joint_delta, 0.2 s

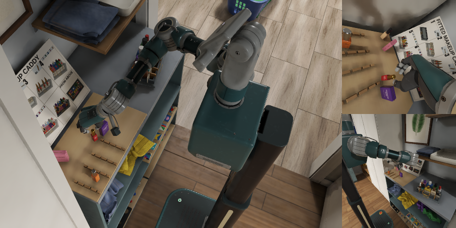R joints 66 32 -99 106 26 -59 54, 516 2 102, 12 -17 -98, 82 57 0, 24, tips 15 28 124, 24 67 125, 6 66 125, -10 40 66, -21 39 59. Torso joints 867. Base. Camera 42 571 1321, 15 -52 -84, -93 -36 6

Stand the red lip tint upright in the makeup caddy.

R482501498490480514507501t500500500r500500499l500500500 B500500500
